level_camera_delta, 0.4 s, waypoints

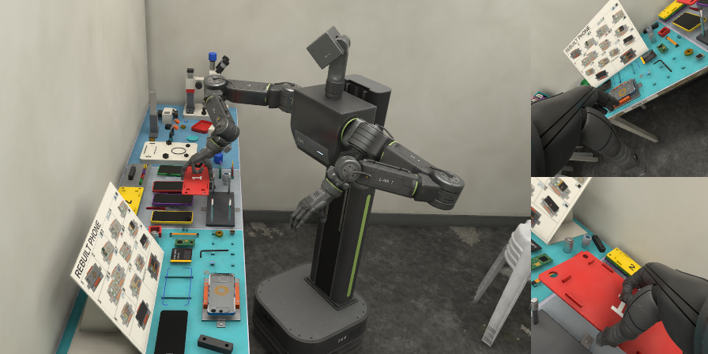R -176 876 1535, 0 98 -18, -98 -4 -20, 54, tips 11 -4 104, 17 29 61, 3 96 105, -11 94 100, -16 28 52. L 186 809 1200, 0 100 0, 94 0 33, 81, tips 13 10 103, 18 -89 104, 3 -90 105, -11 -90 102, -24 -88 86. Base. Camera 1016, 4 48 87, 100 -7 0

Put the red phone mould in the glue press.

R574510508501500499486t498518501i500500500m501492502r501492502l500500501 L500500500500500500500 B500500500
